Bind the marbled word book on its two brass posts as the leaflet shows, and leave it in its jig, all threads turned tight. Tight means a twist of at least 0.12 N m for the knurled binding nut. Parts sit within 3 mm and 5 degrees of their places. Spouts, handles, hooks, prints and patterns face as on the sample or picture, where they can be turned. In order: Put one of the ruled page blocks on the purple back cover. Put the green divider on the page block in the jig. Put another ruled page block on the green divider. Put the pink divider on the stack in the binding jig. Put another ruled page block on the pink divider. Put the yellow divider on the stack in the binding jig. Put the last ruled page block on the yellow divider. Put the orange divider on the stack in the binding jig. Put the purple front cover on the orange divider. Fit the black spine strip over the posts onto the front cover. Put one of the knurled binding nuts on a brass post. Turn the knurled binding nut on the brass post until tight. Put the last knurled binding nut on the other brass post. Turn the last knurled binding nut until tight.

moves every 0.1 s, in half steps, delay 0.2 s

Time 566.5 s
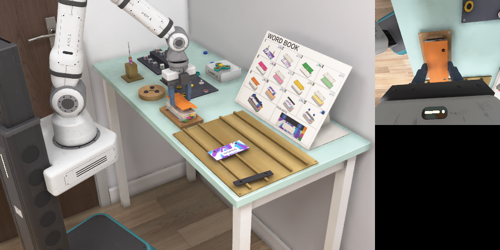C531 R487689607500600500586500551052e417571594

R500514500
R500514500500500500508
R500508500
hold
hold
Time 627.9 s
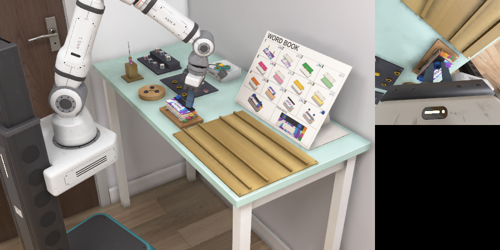C531 R495688600477597506474500404018e434576592

hold
hold
R500502500500500500509
hold
hold
hold
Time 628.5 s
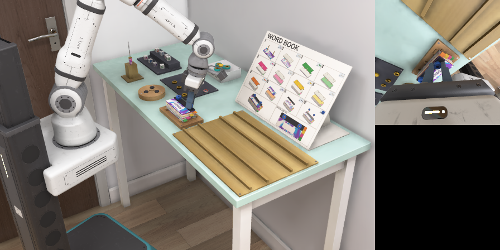C531 R495688601477597506474500404026e434577592

R500500500499496493500
R503498499497488481500
R500498500494482472500
R500498500494480467500
R500498500495484474500
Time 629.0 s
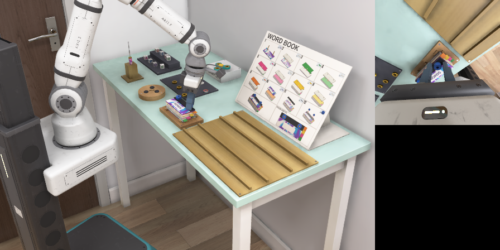C531 R495689600489599502481500402027e429574593

R500498500498492488500
hold
hold
R500498500500500500497
hold
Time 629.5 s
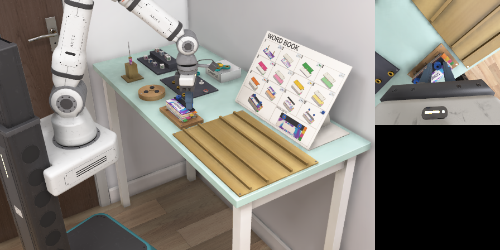C531 R495688601500600500489500401027e423573593

R500500500
R500500500500500500497
hold
R500500500500500500497
hold
R500500500500500500497
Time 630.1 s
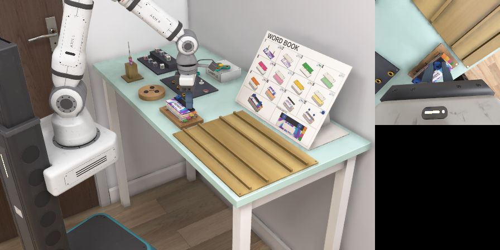C531 R495688600500600500489500401019e423573593

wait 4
R500500500500530500500
R500502500500562500500
R500502500500590500500
R500502500500608500500
R499502497500618500500
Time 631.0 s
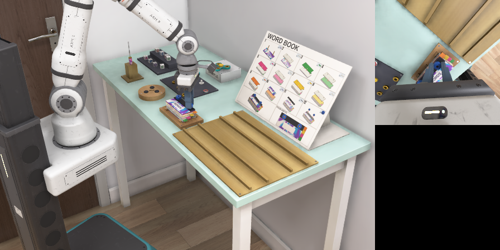C531 R495688601500600500459500409018e423573593

R499502497500620500500
R498502499500620500500
R498504499500620500500
R498504499500620500500
R498504499500620500500
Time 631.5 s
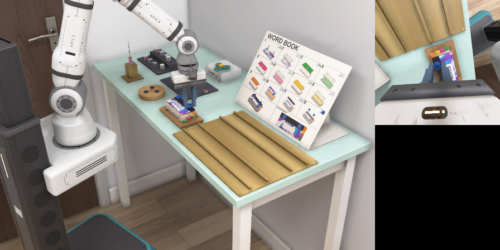C531 R495688601500600500400500494018e423573593

R496504499502620501500
R496504499502620501500
R496502499499618502500
R496502499499618502500
R496502500501620503500
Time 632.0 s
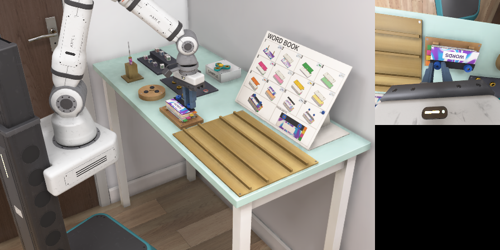C531 R496688600501600500451500587018e423573593

R496502500502620501500
R496504500502620501500
R496504500501620503500
R497504501501620503500
R497502503501620503500
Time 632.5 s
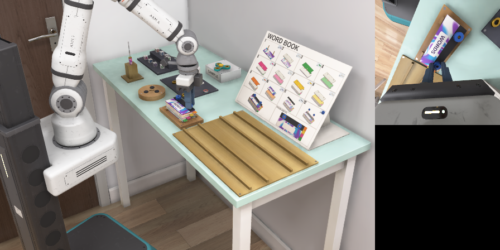C531 R496689600501600500556499583018e423573593

R497502503500618500500
R497502503500618500500
R497502503502620501500
R499502502502620501500
R499502502502620501500
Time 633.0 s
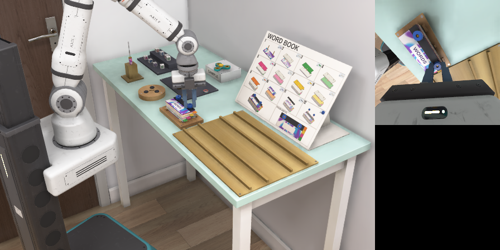C531 R495689600500600500597500476018e423573593

R499502502502616501500
R499502502500598500500
R499502502500572500500
R500502500502540501500
hold
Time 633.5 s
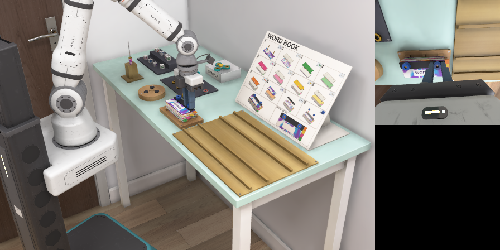C531 R495689600500600500543500410018e423573593

R500502500500502500500
hold
hold
R500502500500498500509
hold
hold
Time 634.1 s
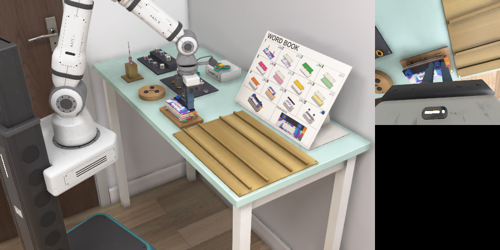C531 R495689600500600500532500405018e423573593

hold
R500500500500496500500
R500500500500470500500
R500500500500440500500
R500498500500412500500
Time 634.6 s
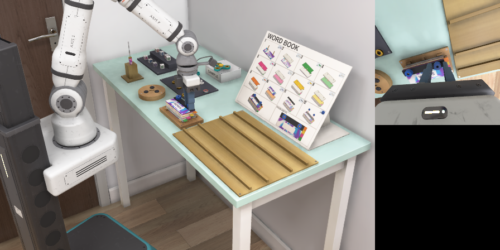C531 R495689600500600500536500407027e423573593

R500498500500392500500
R500500500500384500500
R500500500500382500500
R500500500500380500500
R500500500500380500500
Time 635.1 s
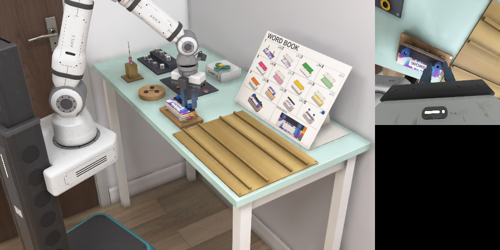C531 R495689600500600500596500471027e423573593

R500500500500382500500
R500500500500382500500
R500498500500380500500
R500498500500380500500
R500500500500382500500
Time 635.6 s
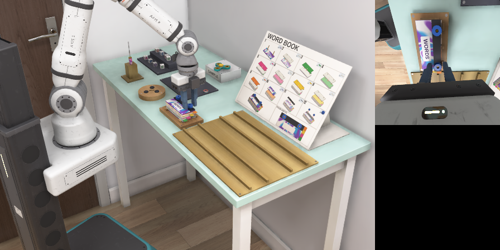C531 R495689600500600500560500580027e423573593

R500500500500382500500
R500500500500380500500
R500498500500380500500
R500500500500382500500
R500500500500382500500
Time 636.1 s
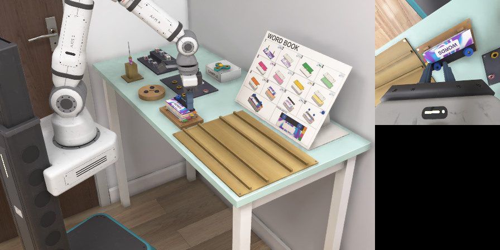C531 R495689600500600500454500589027e423573593

R500500500500380500500
R500498500501380498500
R500500500501382498500
R500500500498382499500
R500500500498380499500
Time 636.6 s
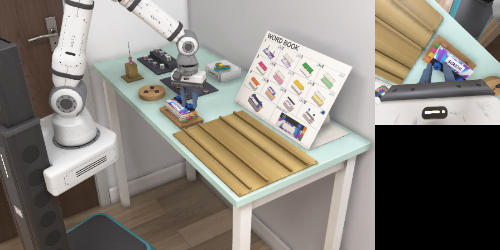C531 R495689600500600501400500510027e423573593

R500498500500380500500
R501498498500382500500
R501500498500386500500
R500500500500404500500
R500500500500428500497
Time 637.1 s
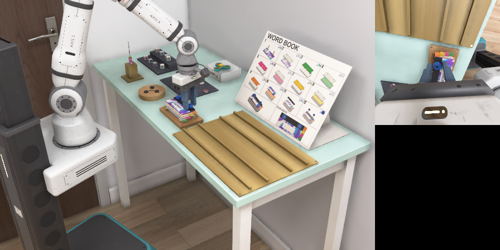C531 R495689600500600500447500415027e423573593

R500500500500460500500
R500500500500486500500
R500498500500498500497
hold
R500500500500500500497
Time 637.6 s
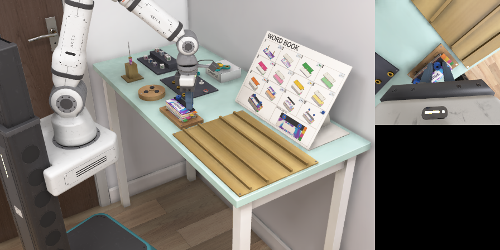C531 R495689600500600500489500401021e423573593

hold
R500500500500500500497
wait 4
R500500500500530500500
R500500500500564500500
R500500500500590500500
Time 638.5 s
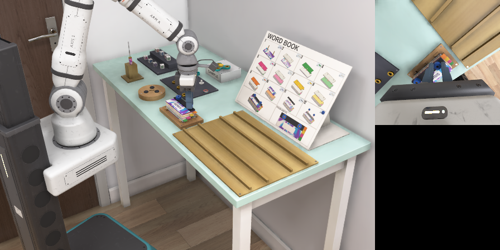C531 R495688600500600500486500401018e423573593

R500500500500608500500
R500500500500618500500
R500500500500620500500
R500500500500618500500
R500500500500618500500
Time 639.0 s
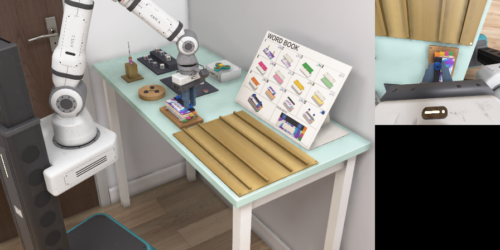C531 R495689600500600500407500462018e423573593

R498500499500620500500
R498500499500620500500
R498500499500618500500
R498502499500618500500
R498502499500620500500
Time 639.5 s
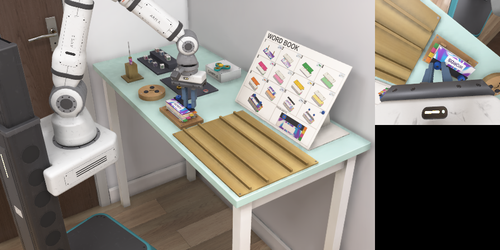C531 R495689600500600500418500557018e423573593

R498502499500620500500
R497502501499618502500
R497500501499618502500
R497500501500620500500
R498500499500620500500
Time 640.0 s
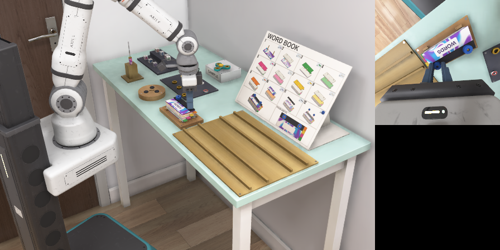C531 R495689600500600500515500599018e423573593

R498502499502618501500
R499502502502618501500
R499500502500620500500
R499500502500620500500
R500500500500618500500
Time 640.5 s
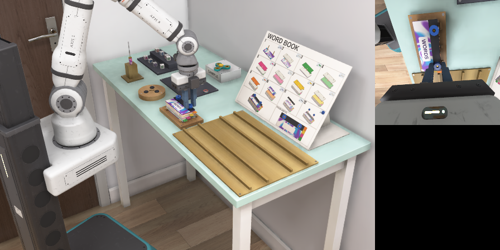C531 R495689600500600500595500531018e423573593

R500502500502618501500
R500500500500620500500
R500500500500616500500
R500500500500596500500
R500500500500572500500
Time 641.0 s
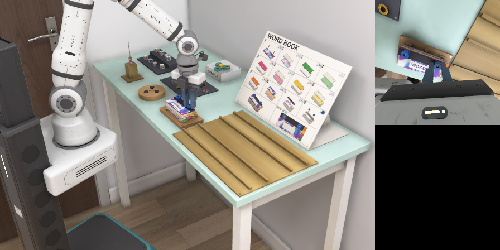C531 R495689600500600500562500422018e423573593

R500500500500540500500
R500500500500514500500
hold
hold
R500500500500500500509
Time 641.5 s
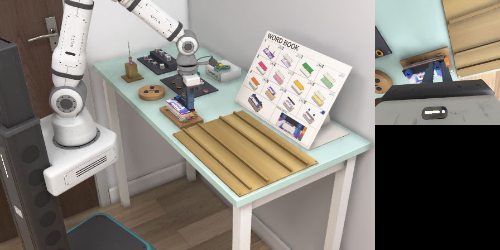C531 R495689600500600500532500405018e423573593

hold
hold
hold
R500500500500484500500
R500500500500456500500
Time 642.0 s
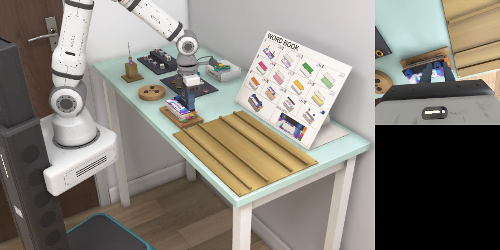C531 R495689600500600500532500405027e423573593

R500500500500424500500
R500500500500400500500
R500500500500386500500
R500500500500382500500
R500500500500380500500
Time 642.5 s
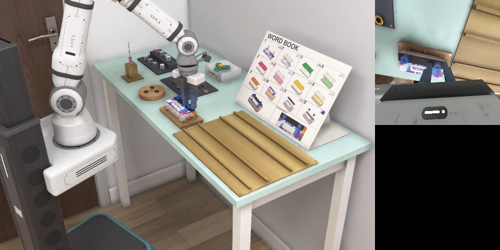C531 R495689600500600500587500451027e423573593

R500500500500380500500
R500500500500382500500
R500498500500382500500
R500498500500380500500
R500500500500380500500
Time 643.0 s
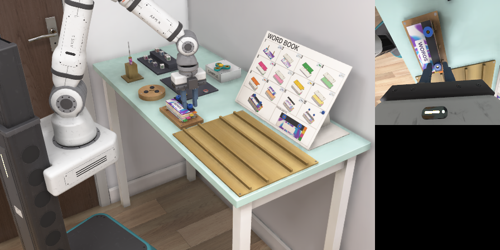C531 R495689600500600500583500556027e423573593

R500500500500382500500
R500500500500382500500
R500500500500380500500
R500500500500380500500
R500500500500382500500
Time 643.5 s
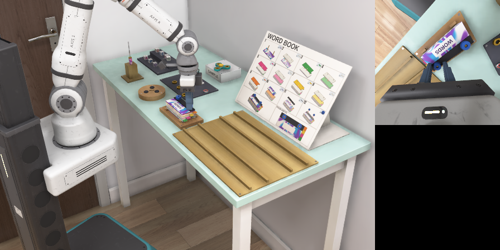C531 R495689600500600500486500599027e423573593

R500500500500382500500
R500500500498380499500
R500500500498380499500
R500498500500382500500
R501498498500382500500
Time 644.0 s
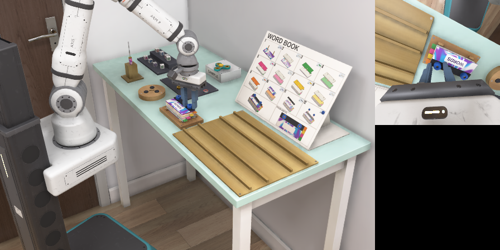C531 R495689600500600500405500531027e424573593

R500500500500382500500
R498500499500380500500
R500500500500380500500
R500500500500382500500
R500500500500394500500
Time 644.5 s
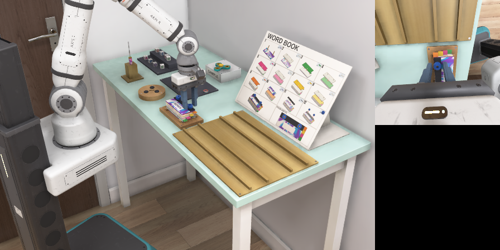C531 R495689600500600500438500422027e424573593

R500500500500414500500
R500500500500444500496
R500500500500474500500
hold
R500498500500500500496
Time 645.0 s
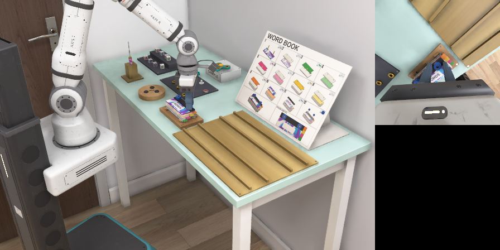C531 R495689600500600500489500401023e424573593

hold
R500500500500502500496
hold
R500500500500500500496
hold
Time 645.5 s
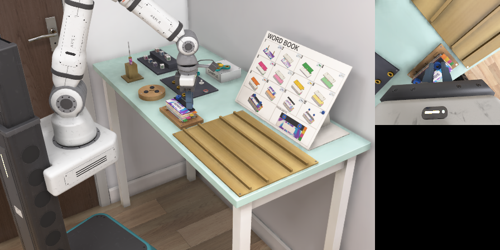C531 R495689600500600500488499401018e424573593

R500500500500500500496
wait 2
R500500500500530500500
R500500500500562500500
R500500500501590498500
R500500500501608498500
R500500500500616500500
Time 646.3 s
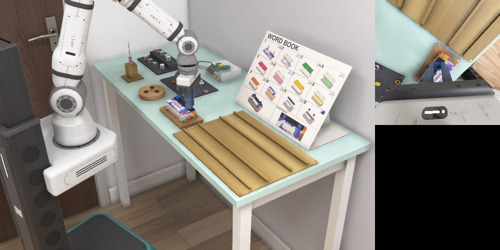C531 R495689600500600500450500413018e423573593

R500502500500618500500
R500502500500620500500
R500500500500620500500
R500500500500620500500
R500500500500620500500
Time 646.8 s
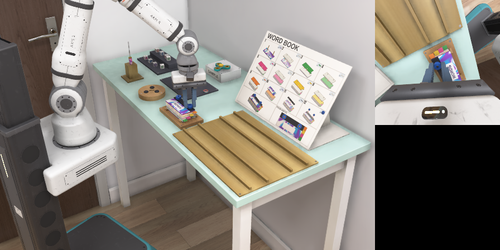C531 R495689600500600500400500505018e424573593

R498500499500618500500
R498500499500618500500
R498500499500620500500
R498502499500620500500
R498502499500618500500
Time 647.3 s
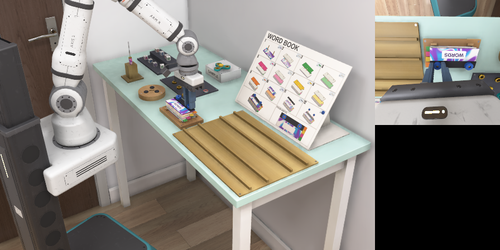C531 R495689600500600500471500596018e423573593

R498500499499618502500
R498500499499618502500
R498500499500620500500
R498500499500620500500
R500500500500618500500
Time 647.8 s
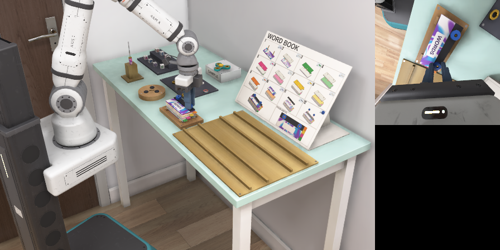C531 R495689600500600500565500576018e423573593

R500502500500618500500
R500500500500620500500
R500500500502620501500
R500500500502620501500
R499500502500620500500
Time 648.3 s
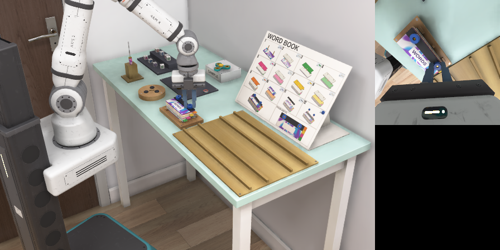C531 R495689600500600500594500466018e424573593

R500500500500616500500
R500500500500598500500
R500500500502574501500
R500500500502542501500
R500500500500516500500
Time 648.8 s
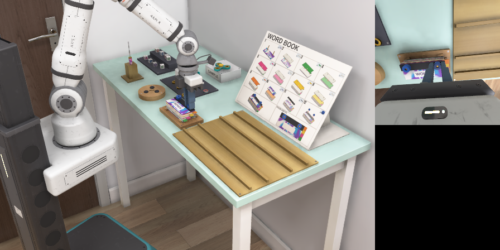C531 R495689600500600500539500408018e424573593

hold
hold
R500500500500502500510
hold
hold
hold
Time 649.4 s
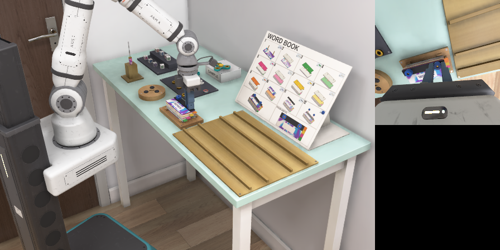C531 R495689600500600500533500405023e424573593

R500500500500496500500
R500500500500470500500
R500500500500442500500
R500500500500412500500
R500500500500392500500
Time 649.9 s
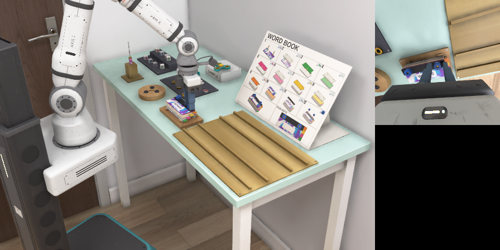C531 R495689600500600500546500411028e424573593

R500500500500384500500
R500500500500386500500
R500500500500402500500
R500500500500426500496
R500498500500460500500
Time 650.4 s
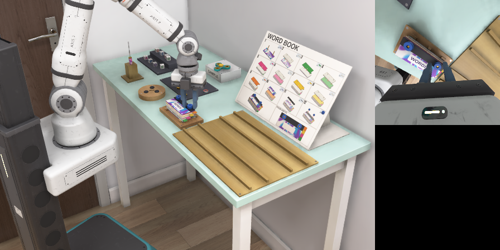C531 R495689600500600500599500490028e424573593

R500498500500486500500
R500500500500498500496
R500500500500500500496
R500500500500500500496
R500500500500500500496
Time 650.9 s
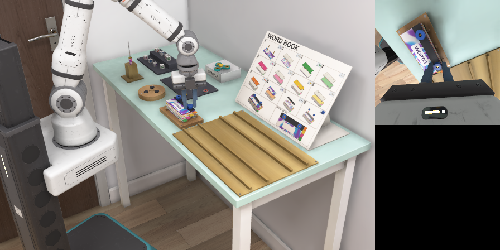C531 R495689600500600500599500516020e424573593

R500500500500502500496
hold
R500500500500500500496
hold
R500500500500500500505
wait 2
R498500499500530500500
R498500499500562500500
R500502500500590500500
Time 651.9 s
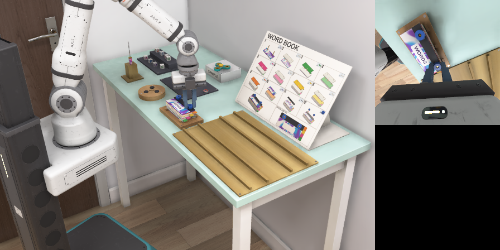C531 R495689600500600500599500513018e424573593

R499502497502610501500
R498502499500620500500
R498502499500618500500
R498502499500600500500
R498502499500578500500
